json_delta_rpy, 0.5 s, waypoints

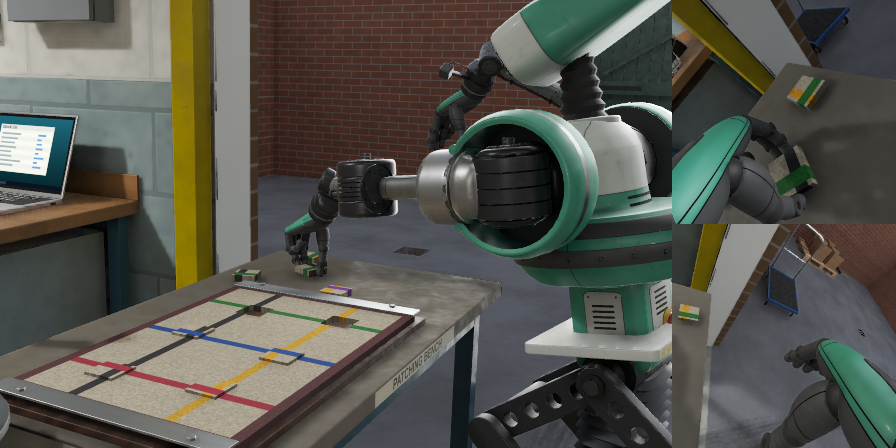R 522 -343 1076, 2 -1 -100, 95 -33 2, 96, tips 15 -12 123, 21 106 124, 4 106 125, -13 107 122, -28 104 102. L 699 -88 819, 2 0 -100, -98 19 -2, 48, tips 15 -13 125, 24 -77 126, 7 -77 126, -9 -40 64, -21 -39 58. Base. Camera -411 1124 1248, 64 -74 -20, -76 -65 2

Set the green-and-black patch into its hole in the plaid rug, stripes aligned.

{"right": {"position": {"x": -0.3, "y": 0.2, "z": 0.2}, "rotation": {"roll": 0.0, "pitch": 0.1, "yaw": 0.6}}, "left": {"position": {"x": -0.3, "y": 0.4, "z": 27.2}, "grip": 0.46, "thumb": {"thumb_x": 0.0, "thumb_y": -1.7, "thumb_z": 0.0}, "index": {"index_x": 0.0, "index_y": 1.2, "index_z": 0.0}, "middle": {"middle_x": 0.0, "middle_y": 3.4, "middle_z": -0.9}, "ring": {"ring_x": 0.0, "ring_y": 0.0, "ring_z": -0.6}, "little": {"little_x": 0.4, "little_y": -0.1, "little_z": 0.2}}, "base": {"forward": 0.3, "left": 0.3, "turn_left": 0.0}}
